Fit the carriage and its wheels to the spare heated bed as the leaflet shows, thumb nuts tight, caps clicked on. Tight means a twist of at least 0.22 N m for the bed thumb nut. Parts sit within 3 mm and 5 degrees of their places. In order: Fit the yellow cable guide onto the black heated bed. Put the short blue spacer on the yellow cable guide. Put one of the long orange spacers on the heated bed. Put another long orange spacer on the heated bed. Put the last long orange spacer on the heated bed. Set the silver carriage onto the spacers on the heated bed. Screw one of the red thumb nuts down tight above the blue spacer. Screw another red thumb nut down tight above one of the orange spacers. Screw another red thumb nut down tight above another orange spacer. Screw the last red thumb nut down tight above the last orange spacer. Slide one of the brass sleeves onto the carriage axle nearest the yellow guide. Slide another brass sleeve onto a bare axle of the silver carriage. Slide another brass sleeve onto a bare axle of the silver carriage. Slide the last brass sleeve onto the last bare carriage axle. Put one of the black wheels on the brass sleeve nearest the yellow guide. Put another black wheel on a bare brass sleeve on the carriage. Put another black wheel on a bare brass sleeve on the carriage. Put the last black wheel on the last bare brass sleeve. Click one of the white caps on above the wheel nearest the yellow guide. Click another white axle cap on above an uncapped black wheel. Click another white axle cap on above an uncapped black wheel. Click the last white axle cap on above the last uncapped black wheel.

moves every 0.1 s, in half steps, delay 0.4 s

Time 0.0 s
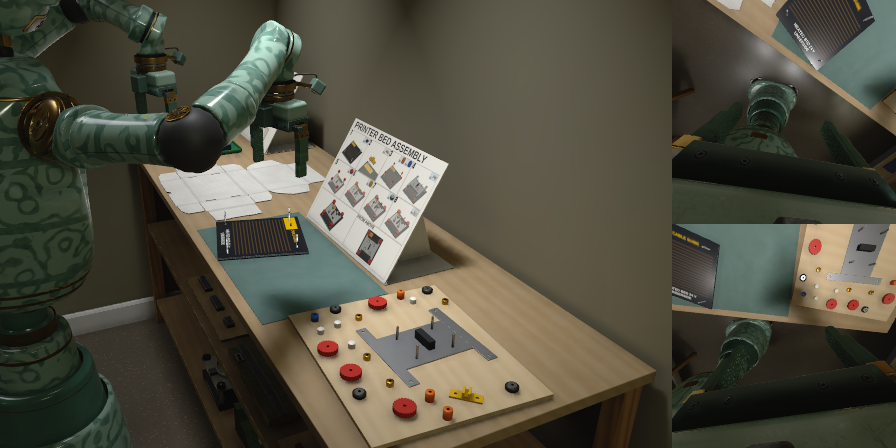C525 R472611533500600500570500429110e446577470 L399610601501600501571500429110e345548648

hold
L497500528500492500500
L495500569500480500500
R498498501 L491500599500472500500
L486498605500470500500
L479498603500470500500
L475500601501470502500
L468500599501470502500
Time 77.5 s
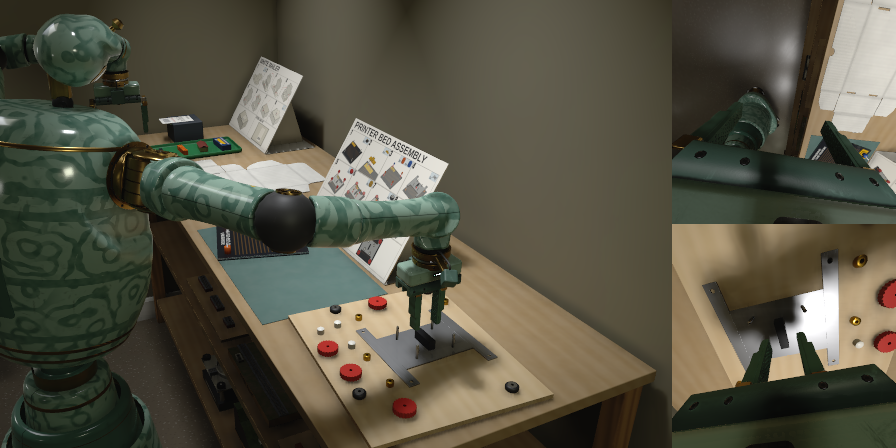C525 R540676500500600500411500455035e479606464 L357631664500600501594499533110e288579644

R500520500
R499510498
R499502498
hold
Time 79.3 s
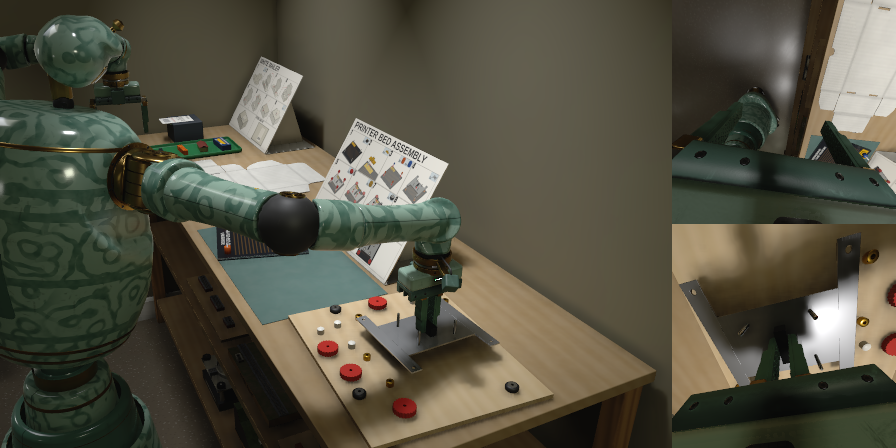C525 R540673501500600500412500452013e479606464 L357631664500600501594499534110e288579644

R440482581500478500500
R435492585501478502500e511508514
R433498586501478502500e518512522
R435498588500478500500e523512528
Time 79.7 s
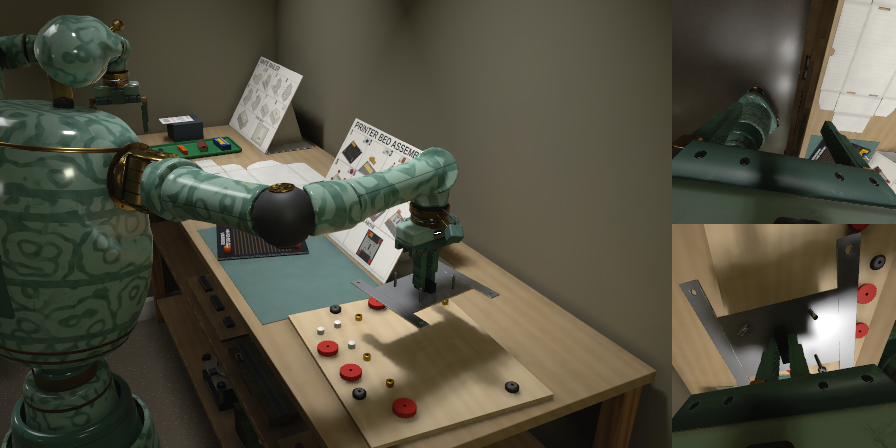C525 R536655508500600500420500440013e479603463 L357631664500600501594500533110e288579644

R435498588500478500500e528514534
R433498586501478502500
R435498585501478502500
R435500585501478502500
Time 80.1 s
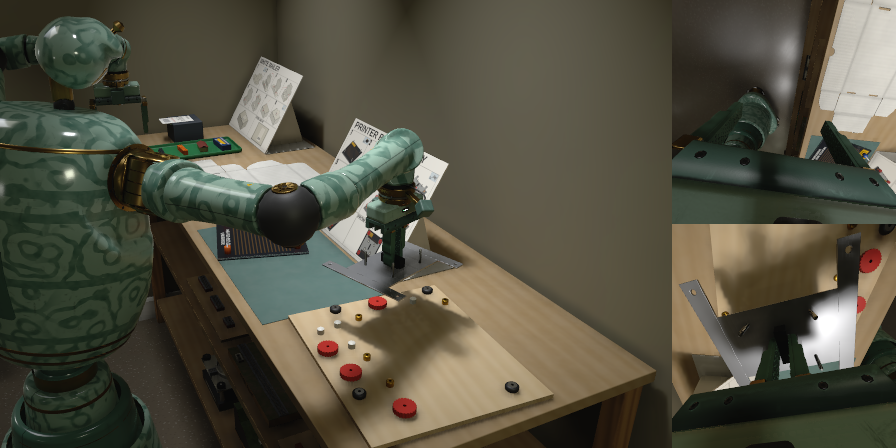C525 R522654526500600500431500428013e482605467 L357631664500600501594500534110e288580644

R436498586500478500500
R435498585500478500500
R435498585501478502500
R436498586501478502500
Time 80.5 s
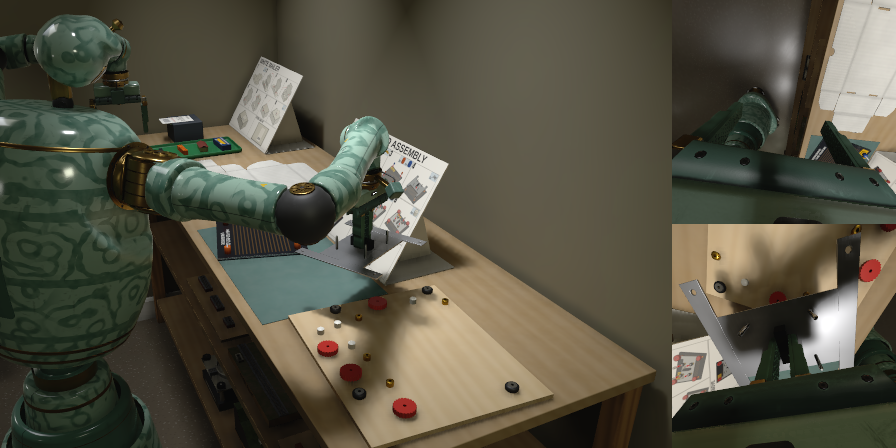C525 R508654545500600500443500418013e489609478 L357631664500600501594500533110e288579644

R436496586500478500500
R435496585502480499500
R435498585502480499500
R437498583501478502500
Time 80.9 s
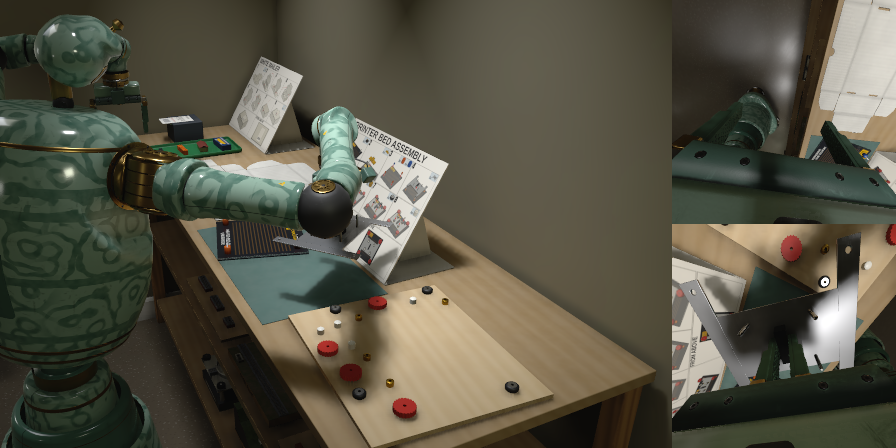C525 R495654563500600500458500409013e495613495 L357631664500600501594500533110e288579644

R438498585501478502500
R438498585500478500500
R437496583500478500500
R435496585503478500500
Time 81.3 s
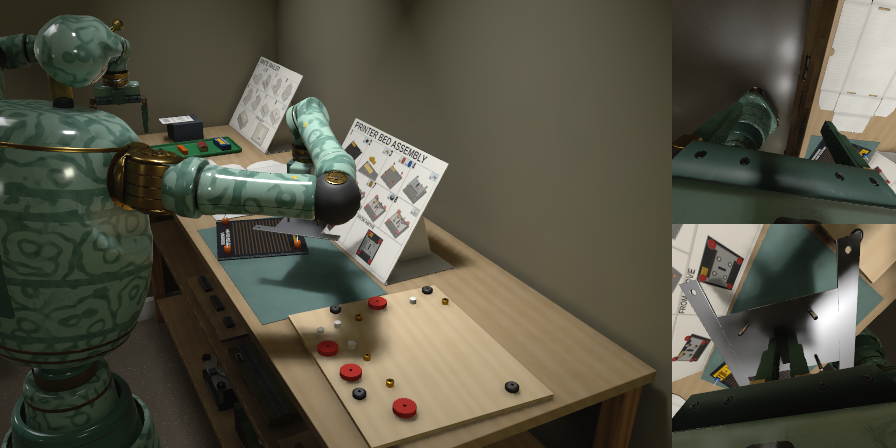C525 R481654582501600500473500404013e497616517 L357631664500600501594500533110e288579644

R436498586503478500500
R439502584501478502500
R443518578501480502500
R451540566503480500500e461526566
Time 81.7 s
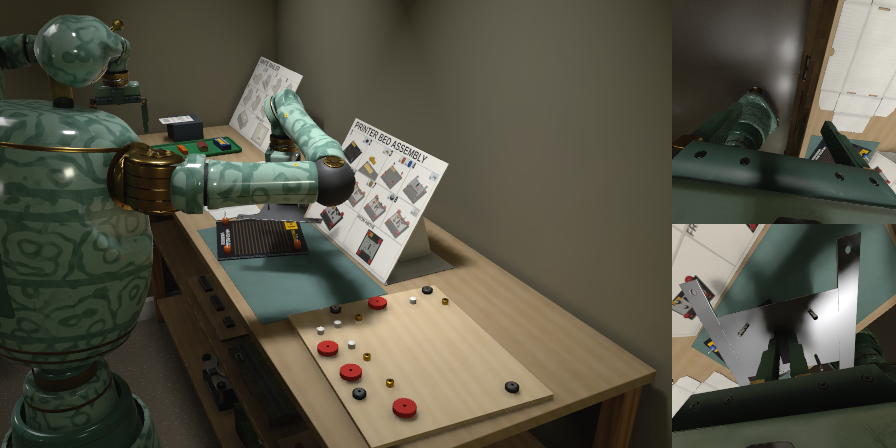C525 R467654601500600499489499401013e493615539 L357631664500600501594500533110e288579644

R469564541503480500500e474544537
R488580517502482499500e486550509
R498572504500488500500
R502552499501494502500
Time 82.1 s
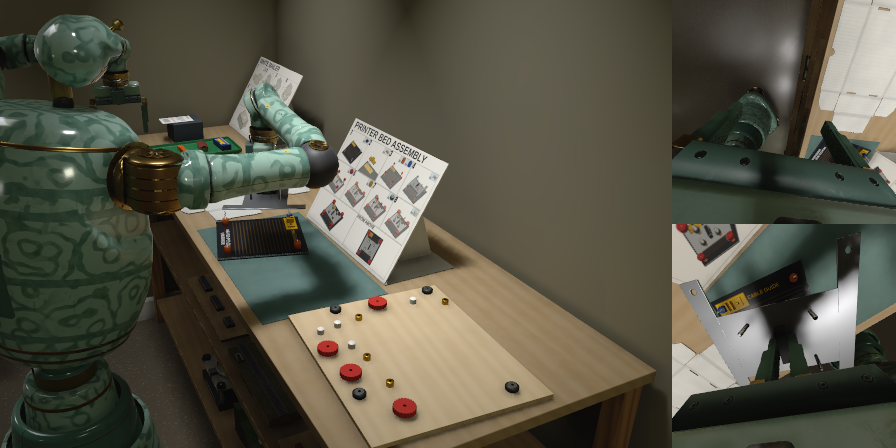C525 R454657618500600499505499400013e485617557 L357631664500600501594500533110e288579644

R500526497501496502500
hold
hold
R500498497
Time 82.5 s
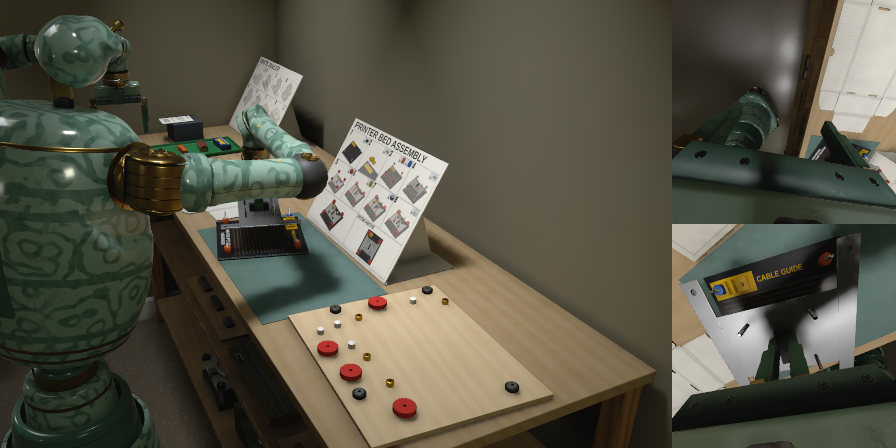C525 R451672623500600500516500401013e482625558 L357631664500600501594499533110e288579644

hold
hold
R500498500
hold
hold
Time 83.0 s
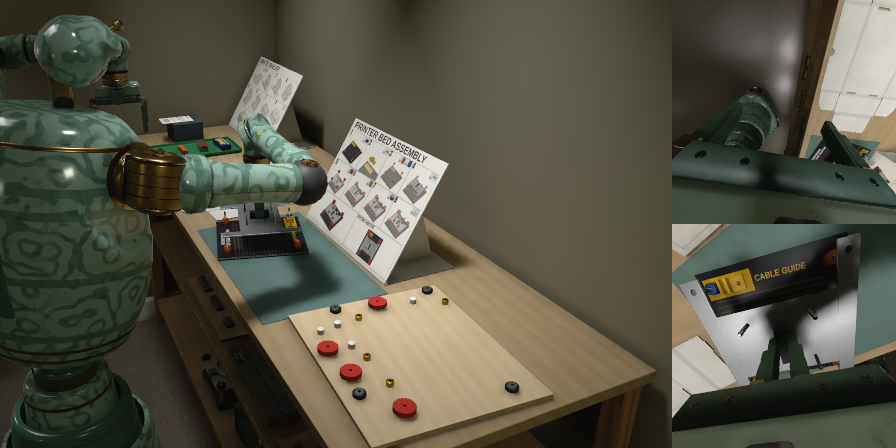C525 R451674622500600500517500402013e482626557 L357631664500600501594499533110e288579644

hold
R499504498500502500500
R498508501
R498506501
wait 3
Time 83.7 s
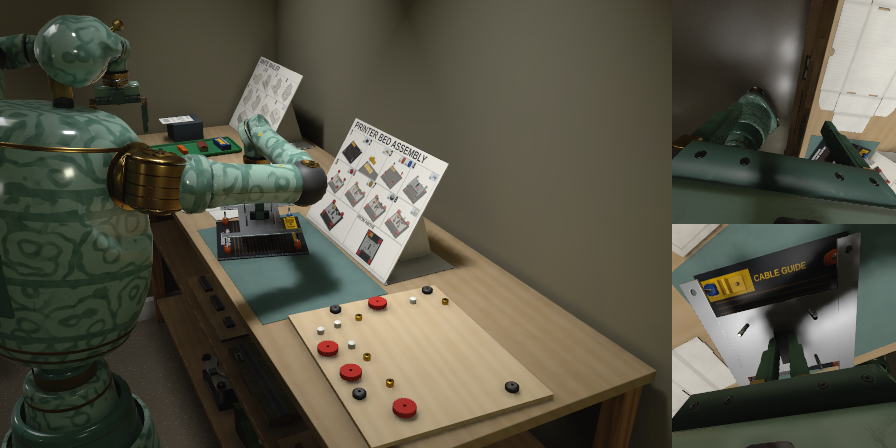C525 R451676622500600500516500401013e482627557 L357631664500600501594499533110e288579644

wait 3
R500498497498500501500
R500500497
R499502498
R499504498
R499506498
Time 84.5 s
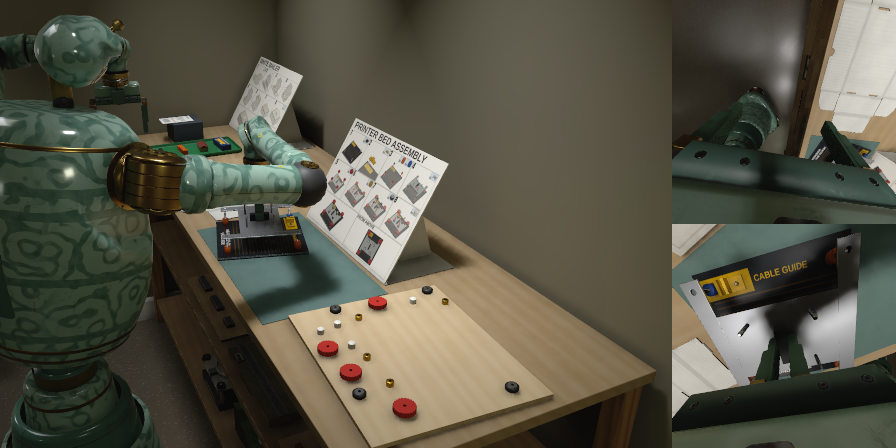C525 R451676623499600500516500401013e482627557 L357631664500600501594499533110e288579644

R499510498
hold
hold
hold
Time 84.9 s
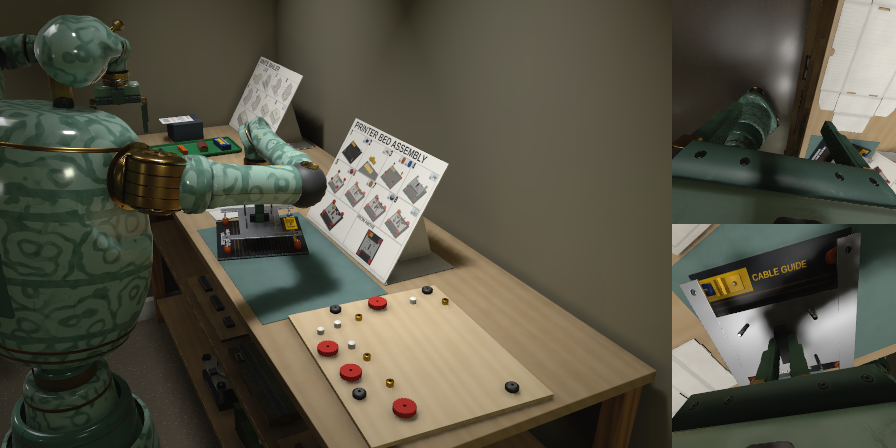C525 R451677622499600499517499401013e482628557 L357631664500600501594499533110e288579644

R500508500
R500518500
R499518498
R500510497
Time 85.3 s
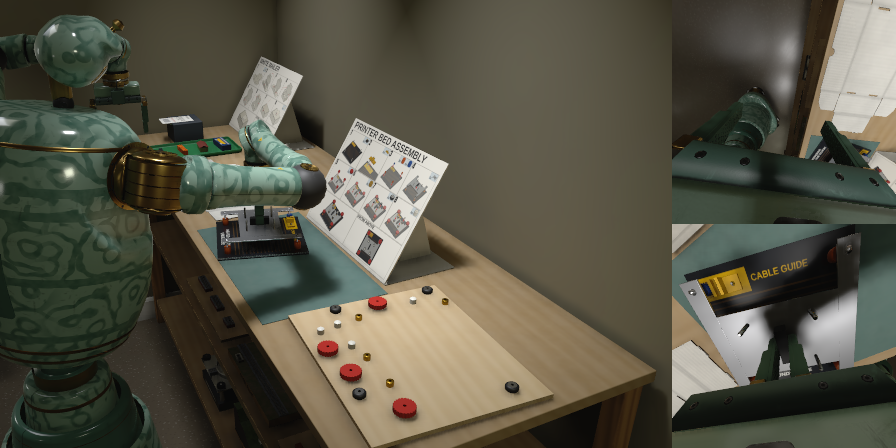C525 R451679622499600499517499401013e482628557 L357631664500600501594499533110e288579644

hold
R499500498
hold
hold
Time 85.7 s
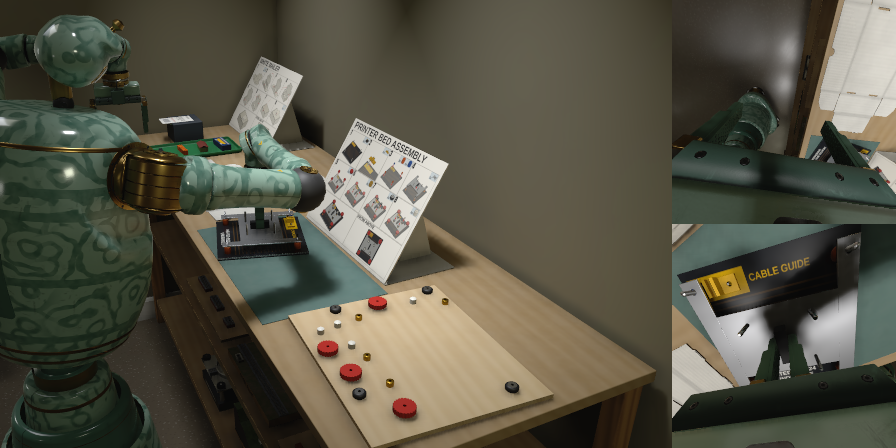C525 R451682622499600499516499401013e481630557 L357631664500600501594500533110e288579644

R499502498500500500513
hold
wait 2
R500498500
hold
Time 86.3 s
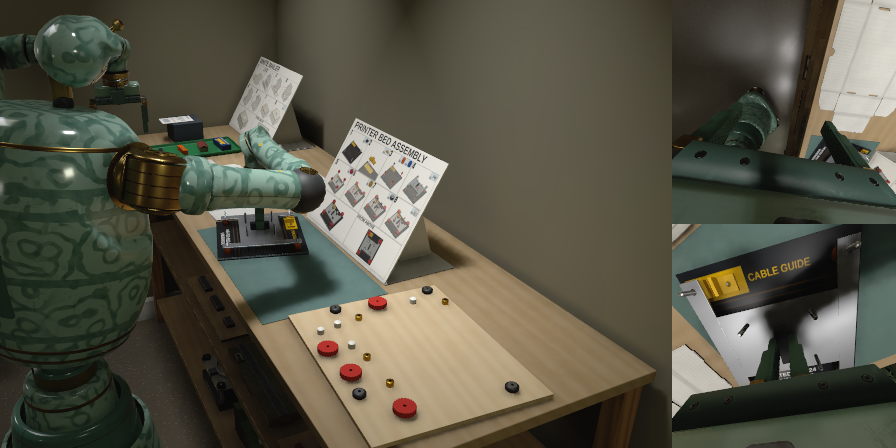C525 R451682622499600499517499401026e481630557 L357631664500600501594499533110e288579644

hold
R499474498
R503450495500500500533
R524448470500504500500
R544462440500506500500e540486441
R556478420500508500500e545496419
R561492413498510501500e542498406
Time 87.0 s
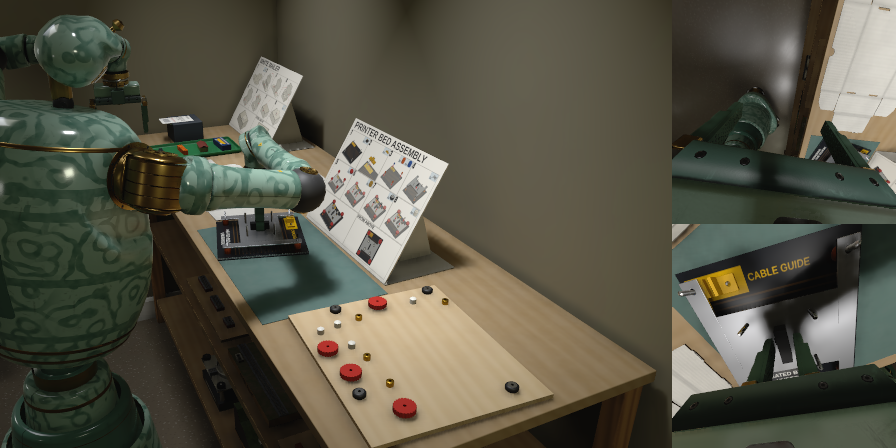C525 R451679622499600500517500401026e482627557 L357631664500600501594499533110e288579644

R560500409498510501500e537498400
R557500406500510500500e528496396
R555500403499510498500
R552500403497510500500
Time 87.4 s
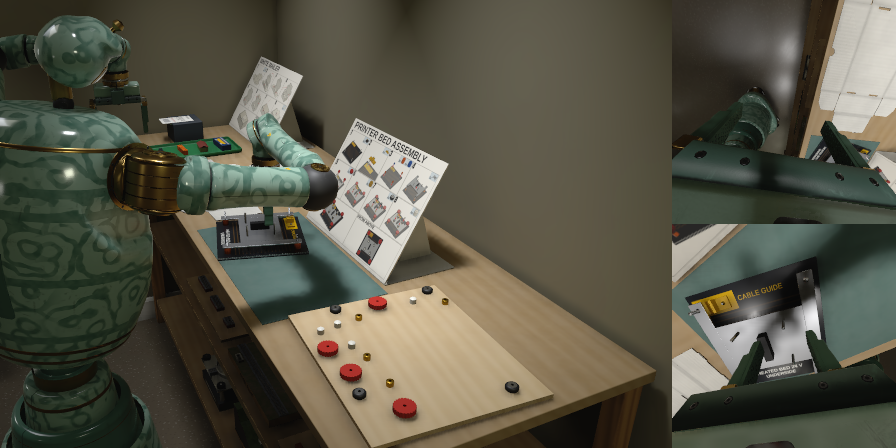C525 R461672609499600500512500401059e491625541 L357631664500600501594499533110e288579644

R548502401498510501500
R547502399500510500500
R543500398499510498500
R538500396497510500500
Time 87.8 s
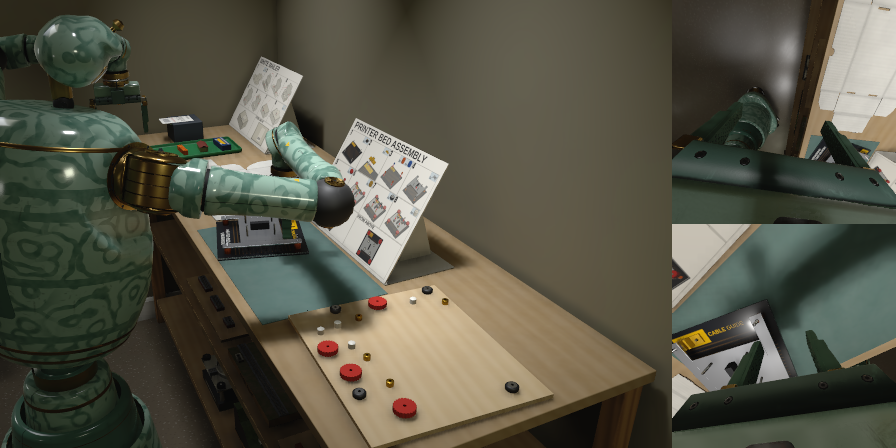C525 R473672589500600500505500400059e496623518 L357631664500600501594499533110e288579644

R534500397498510501500
R531500396498510501500
R527500395500510500500
R526498396500510500500
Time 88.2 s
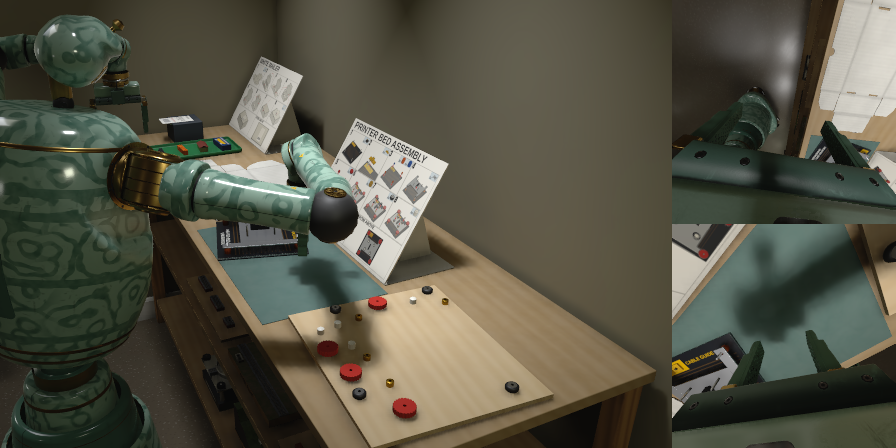C525 R483672568500600500497500400059e494618493 L357631664500600501594499533110e288579644

R522498394499510498500
R519500394499510498500
R515500392498510501500e426454429
R512500392498510501500e422462437
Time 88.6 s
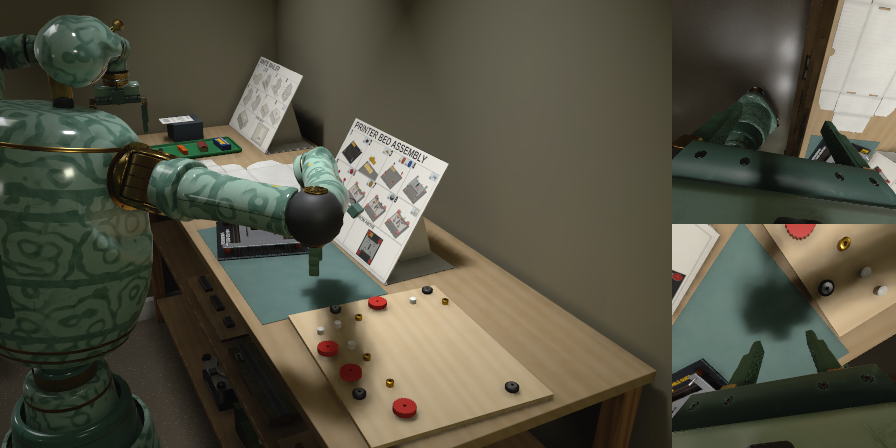C525 R490672545499600501490501401059e484606471 L357631664500600501594499533110e288579644

R509500391500510500500e419464445
R506502394500510500500e419468452
R502512402500510500500e431478464
R502524415499508498500e448488475
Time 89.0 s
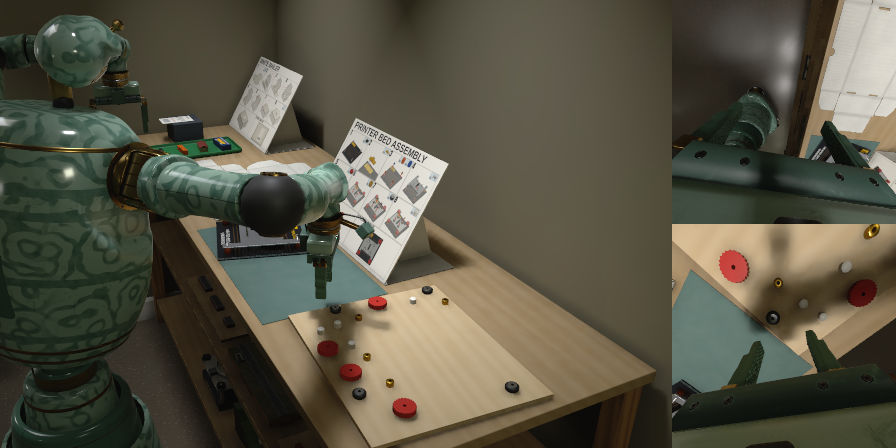C525 R493672522500600500482500402059e468595455 L357631664500600501594499533110e288580644

R501536445497506500500
R500540474498504501500
R501526494
hold
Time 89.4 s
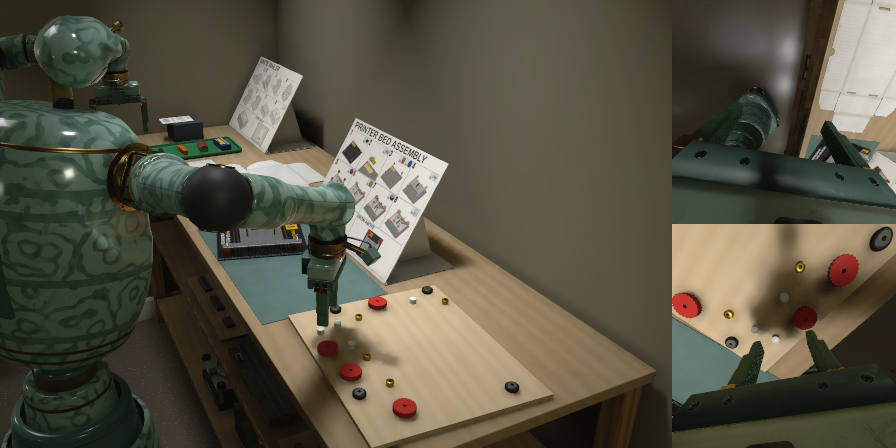C525 R495674500500600501475501403059e453590446 L357631664500600501594499534110e288579644

hold
R499498498
hold
hold
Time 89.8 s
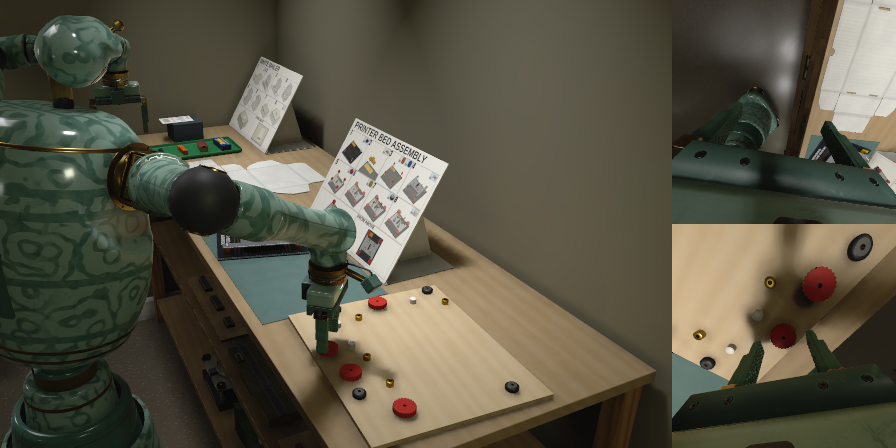C525 R495681495499600500473500404059e454591446 L357631664500600501594499534110e288579644

hold
R500508500500500500490
R503516500
R503520500
R500518500
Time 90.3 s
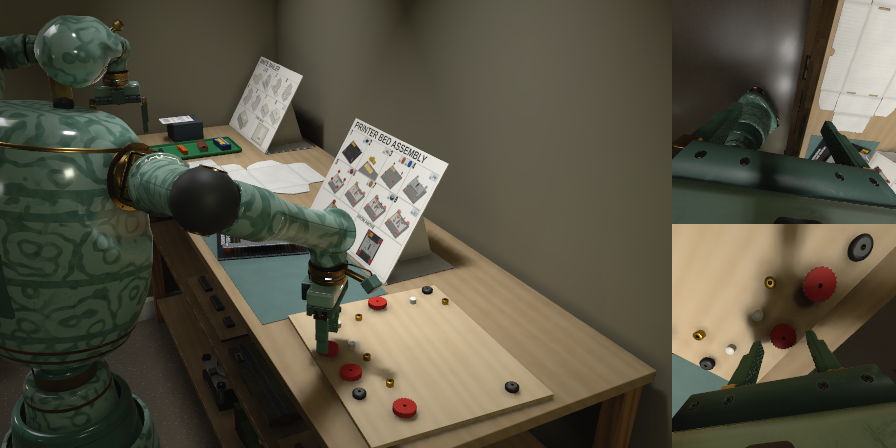C525 R495681495500600500473500404059e454591446 L357631664500600501594499533110e288579644

R499516498
R500510500
R500504500
hold
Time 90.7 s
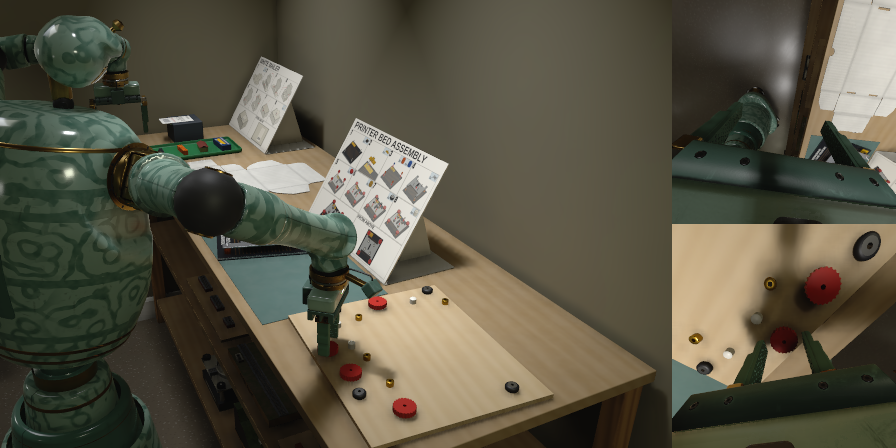C525 R495684495499600500473500404049e456592447 L357631664500600501594499533110e288579644

R499500498500500500460
R500500500500500500460
R500500500500500500464
hold
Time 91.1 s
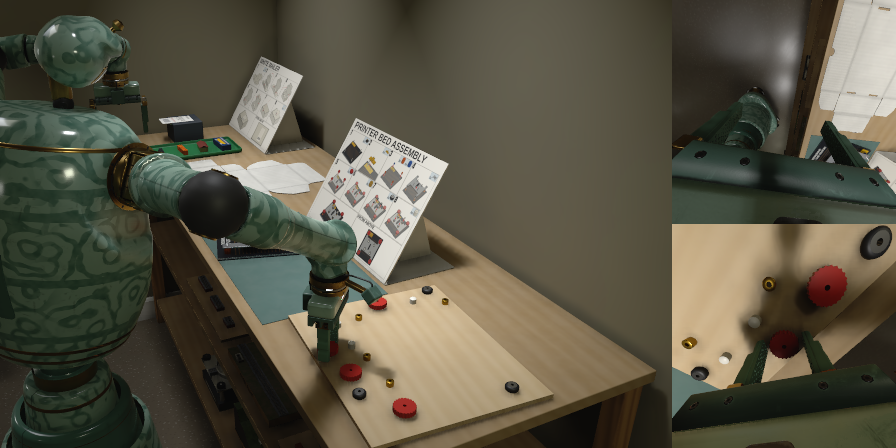C525 R495686495500600500473500404049e456593447 L357631664500600501594499533110e288579644

hold
hold
R499472498e486496493
R498444504500498500500e477486491
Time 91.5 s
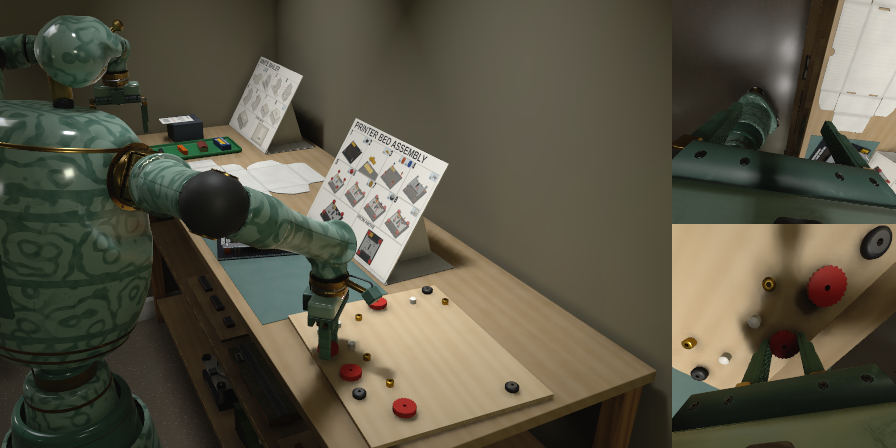C525 R495686495500600500473500404035e456593447 L357631664500600501594499533110e288579644

R499430527500494500500
R499430552500490500500
R499454581500488500500
R499484602500486500500e573524538
R498498611500486500500e586542548
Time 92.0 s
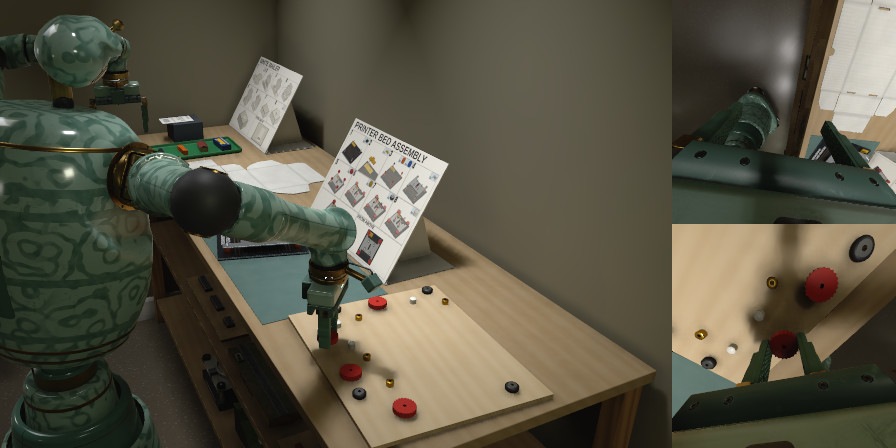C525 R495676497500600500475500403035e454590446 L357631663500600501594499534110e288579644

R496500612500488500500
R494500612502488499500
R492500613502488499500
R491498611500488500500
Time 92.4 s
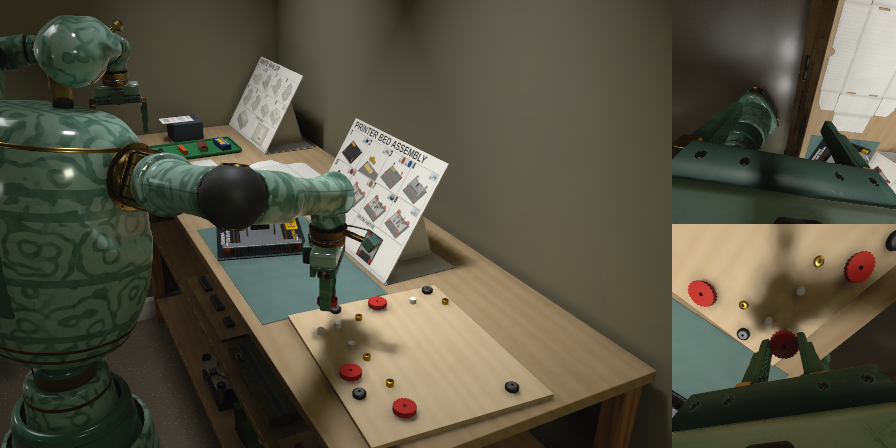C525 R495671517500600500484500401035e467594454 L357631664500600501594500534110e288579644

R489498610500486500500
R487498610503486500500
R485498611502488499500
R484498609502488499500
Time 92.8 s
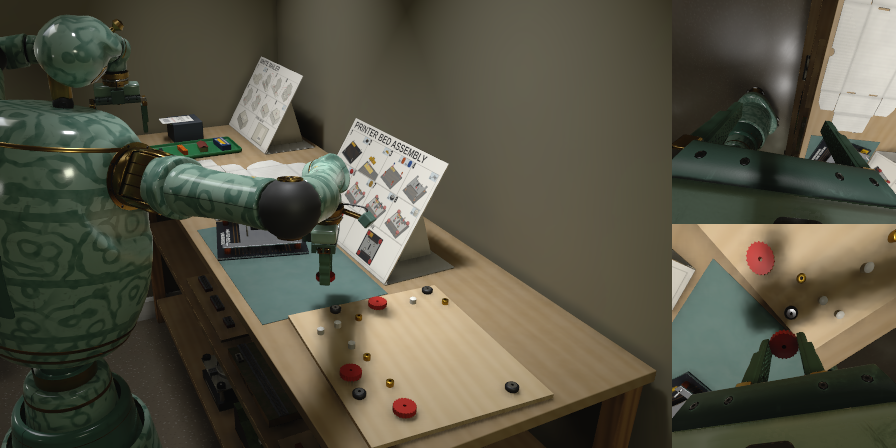C525 R493671542500600499493499400035e485605471 L357631664500600501594499533110e288579644

R482498611502488499500
R481500609502486499500
R480500607502486499500
R478498609502488499500
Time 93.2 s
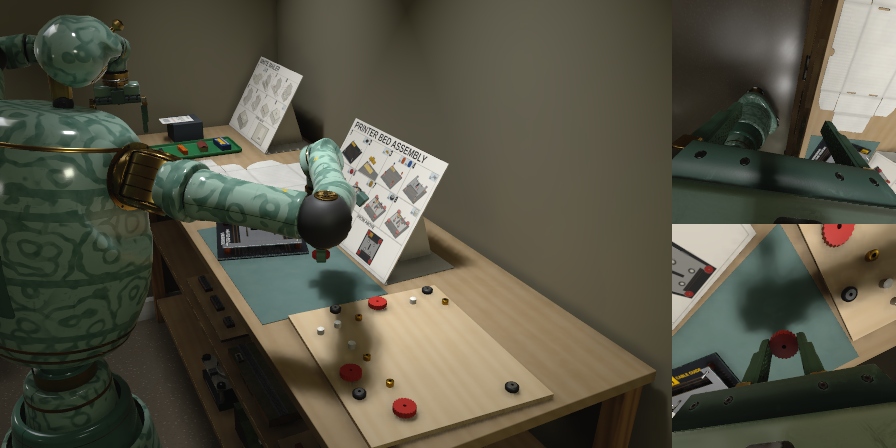C525 R490671566500600500503500400035e494619494 L357631664500600501594499533110e288579644

R475498608502488499500
R474498607502488499500
R473498608503488500500
R471498607503486500500
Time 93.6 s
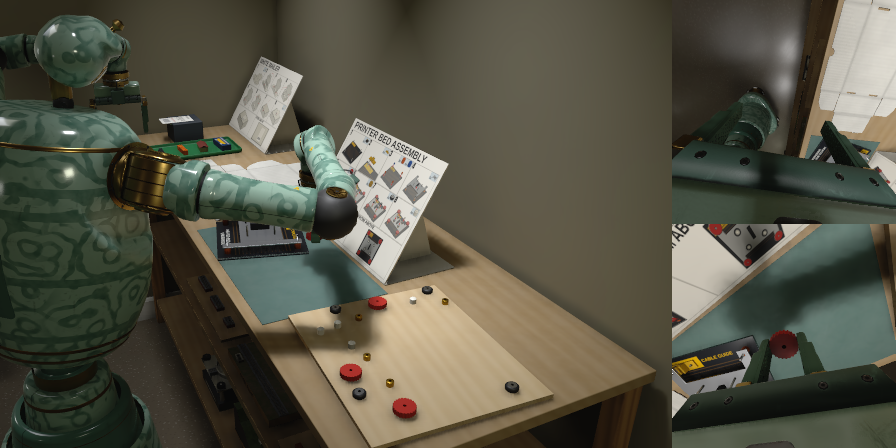C525 R486671590500600499512499401035e496625519 L357631664500600501594500533110e288579644

R471500607502486499500
R468500606502488499500
R467500605502488499500
R466500600504488499500e440476591
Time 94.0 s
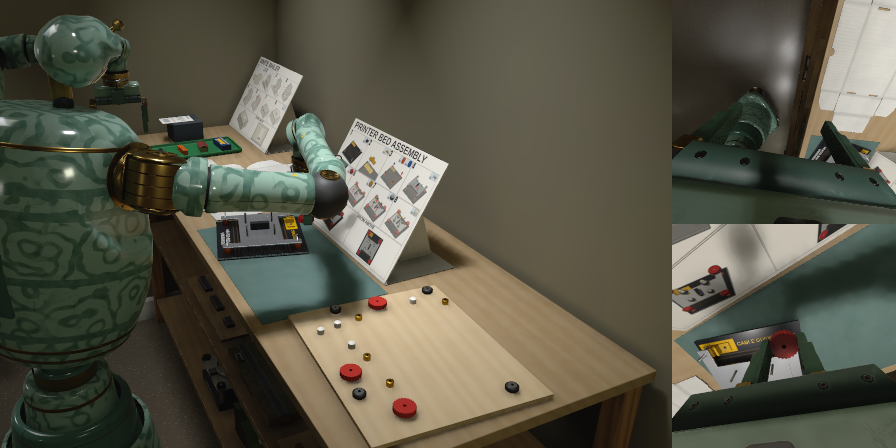C525 R479671613499600499522499402035e491624543 L357631664500600501594500533110e288579644

R470502592504490499500e434480583
R478510570503492500500
R484518544
R495514519502498499500
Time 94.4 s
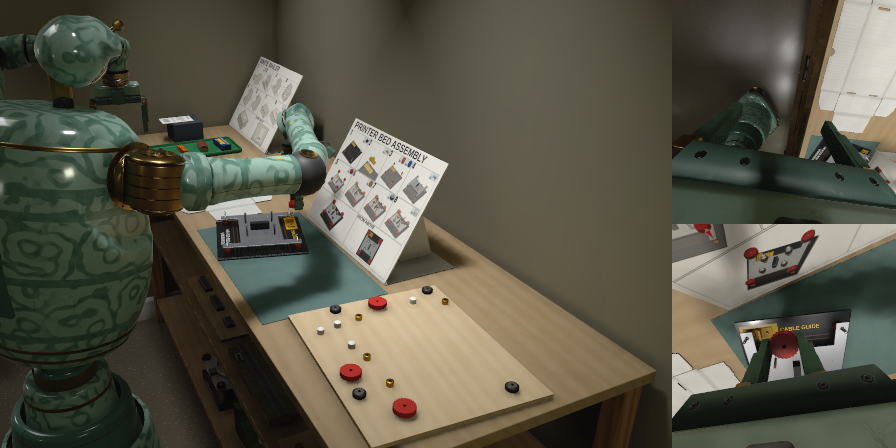C525 R472671636500600499530499405035e478620564 L357631664500600501594500533110e288579644

hold
hold
R502500499
hold
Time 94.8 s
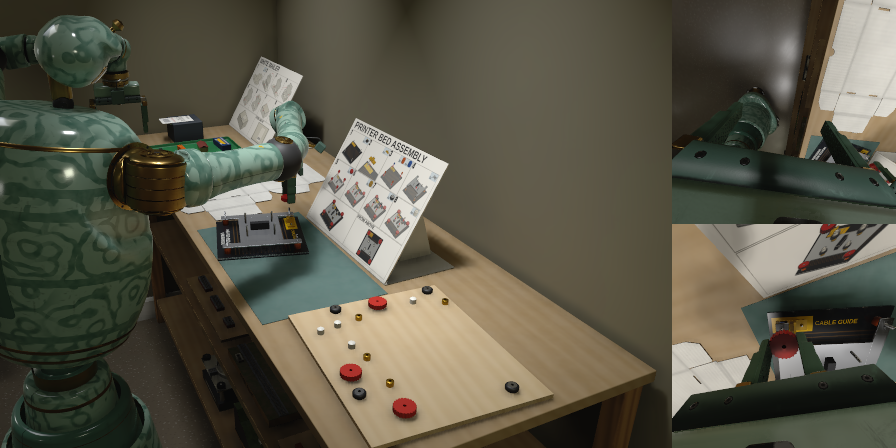C525 R468673647500600499534499406035e468619575 L357631664500600501594499533110e288579644

hold
hold
R500512500
R500524500
R500520500
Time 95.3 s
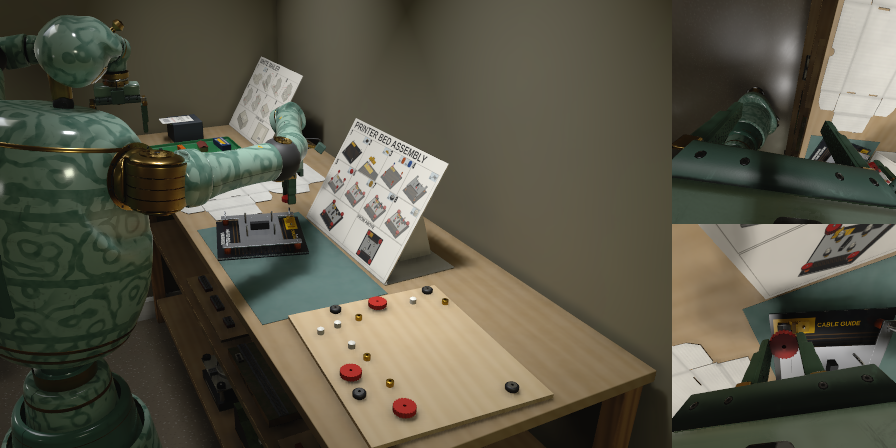C525 R468674647500600500534500406035e468620575 L357631664500600501594499533110e288579644

R500510500
R499508498
R499510498
R500506500
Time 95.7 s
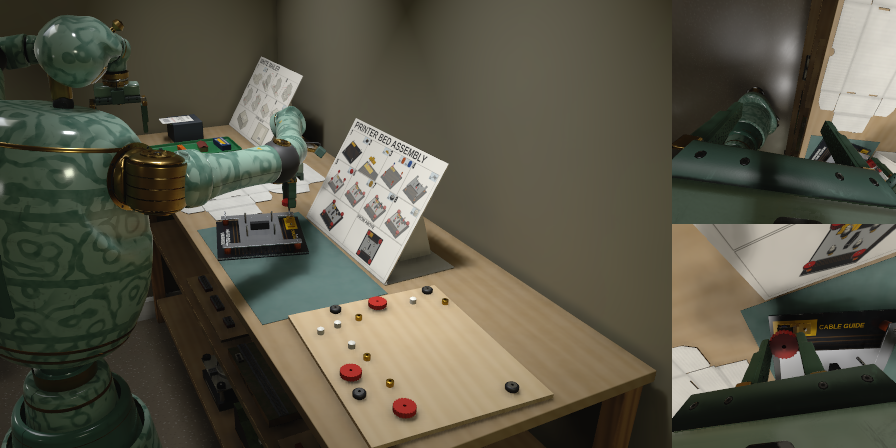C525 R469677647500600500534500406035e467621575 L357631664500600501594499534110e288579644

R500502500
hold
hold
hold
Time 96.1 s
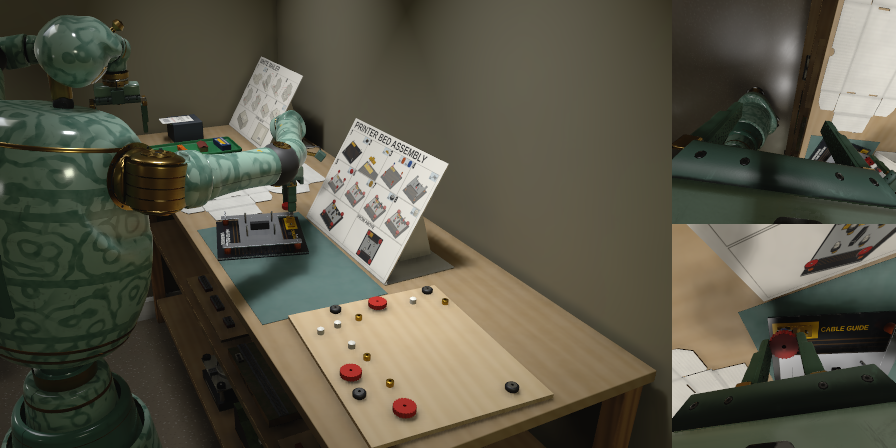C525 R469679647500600500534500406035e467622575 L357631664500600501594499533110e288579644

hold
R499504498
R500510500
R500510500
R500506500
R500504500
hold
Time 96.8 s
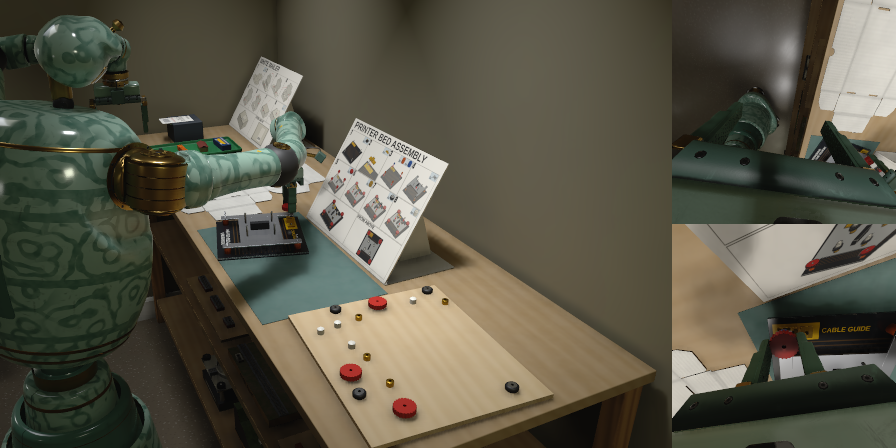C525 R469681647500600500534500406035e467623575 L357631664500600501594499533110e288579644

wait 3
R502502499500546500500
R502502499500592500500
R502502499500608500500
R500502500500610500500e502500499
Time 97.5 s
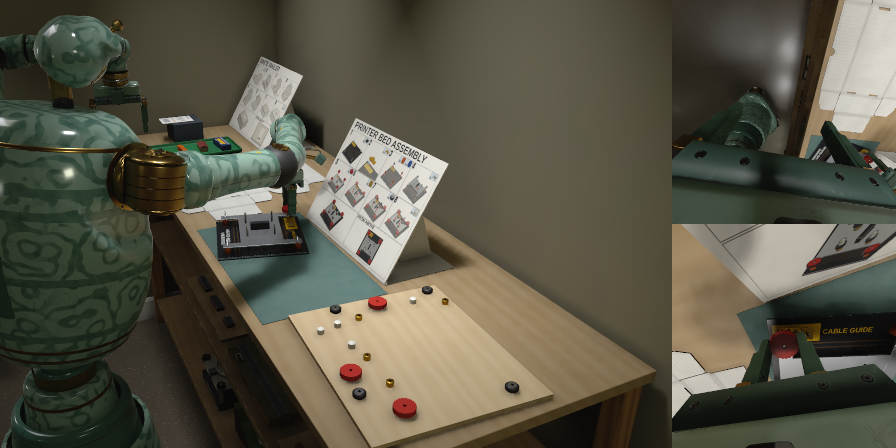C525 R468681647500600500534500406035e466623575 L357631664500600501594499533110e288579644

R500502500500610500500
R500502500500610500500
R500502500500612500500e500502500
R500502500500612500500
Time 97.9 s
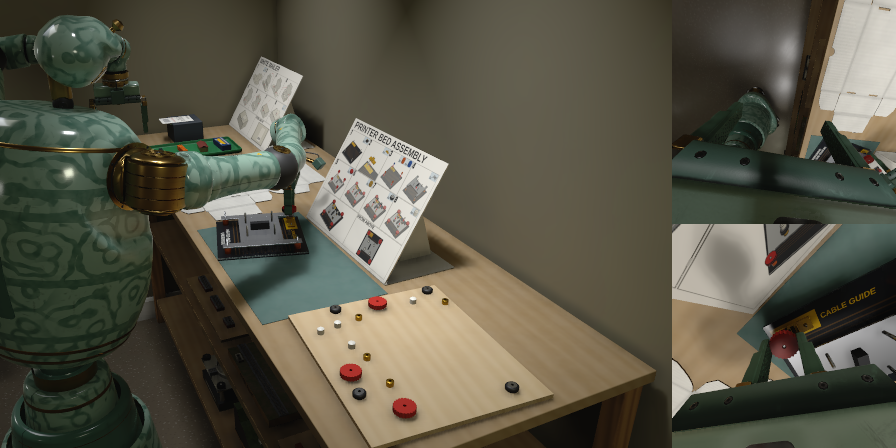C525 R468681647500600500472500404035e467624575 L357631664500600501594499534110e288579644

R500502500498610501500e497496500
R500502500500610503500
R500502500501610502500e501500502
R500502500500610500500
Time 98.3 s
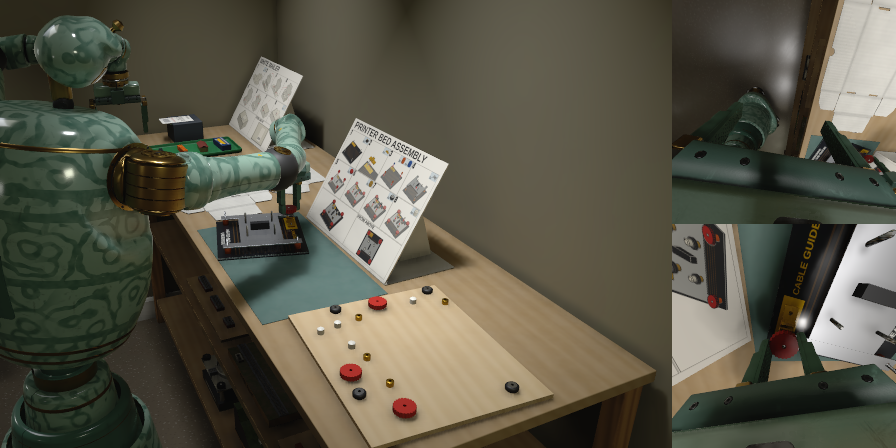C525 R468681647500600500410500456035e467625575 L357631664500600501594499533110e288580644

R500502500500610503500e498500501
R501502502501612502500
R501502502500610500500e500500500
R501502502500610500500
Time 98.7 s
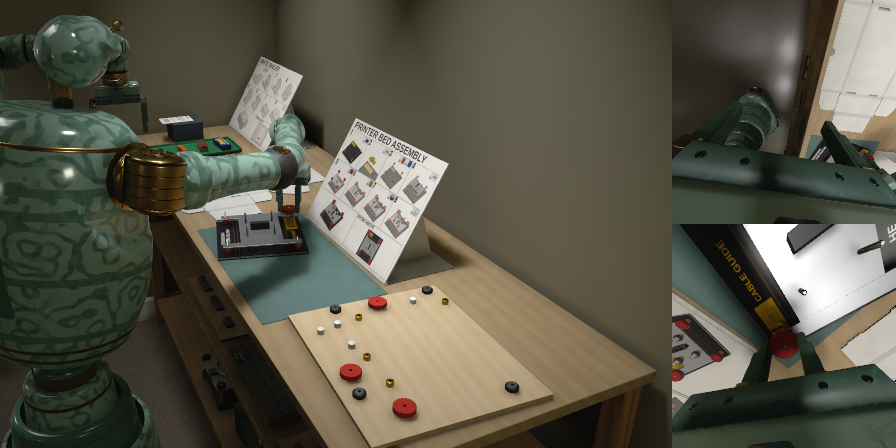C525 R468681647501600500407500536035e467625575 L357631664500600501594499533110e288579644

R501502502501610502500e502498499
R503502500501610502500
R503502500500610500500
R503502500500610500500e500504500
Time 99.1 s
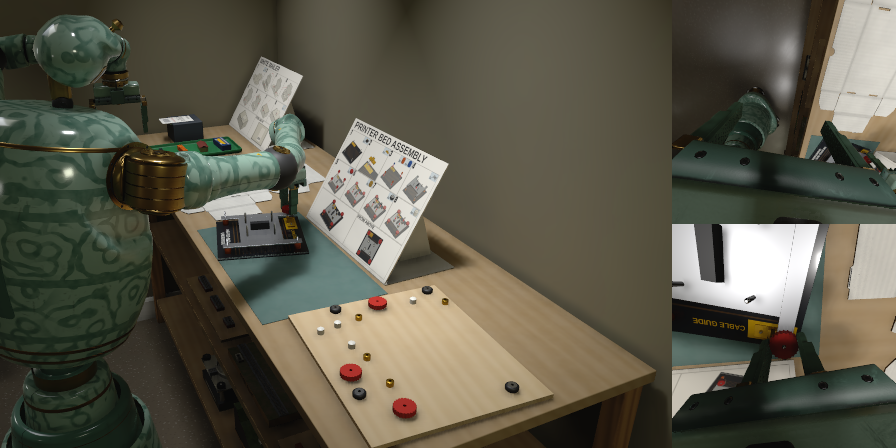C525 R468681647500600500463500593035e467625575 L357631664500600501594499534110e288580644

R502502499500610500500e503496500
R502502499500610500500
R502502499501610502500e501504502
R502502499501610502500
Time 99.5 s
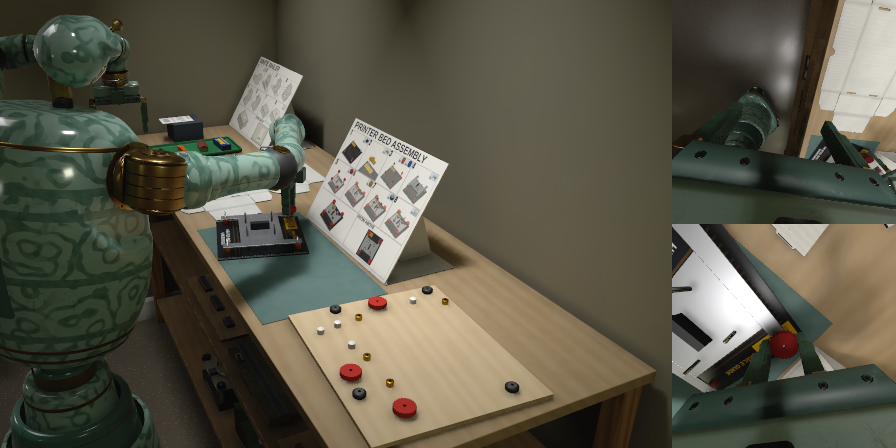C525 R468681647500600500543500590035e466625575 L357631664500600501594499534110e288579644

R502502499498610501500
R502502499498604501500
R502502499501564502500
R502502499501524502500
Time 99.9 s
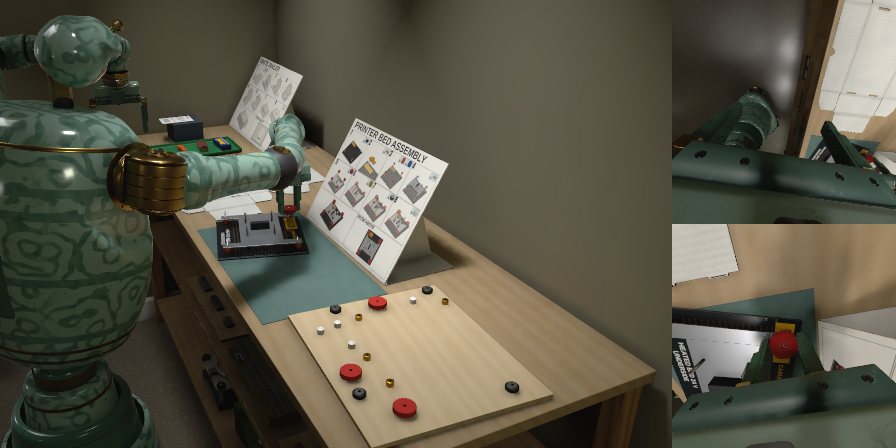C525 R468681647500600500596500529035e466625575 L357631664500600501594499533110e288579644

hold
hold
hold
hold
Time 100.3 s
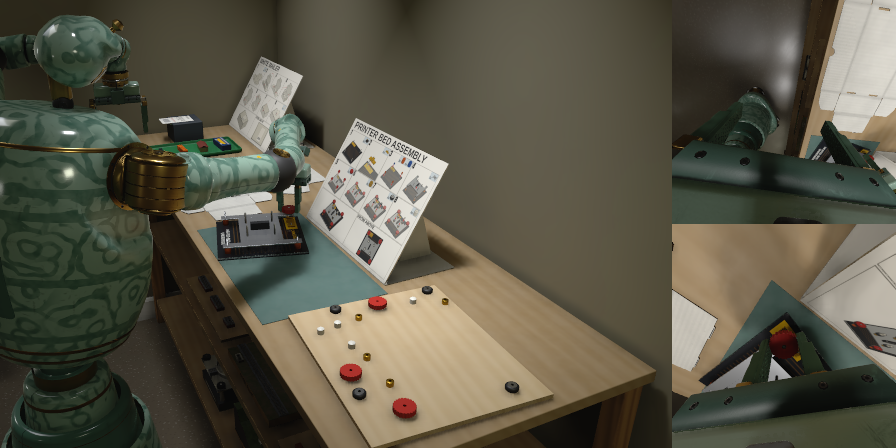C525 R468681647501600500596500471035e466626575 L357631664500600501594499533110e288579644

hold
R502502499500498500514
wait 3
R499498498500490500500
R499498498500448500500
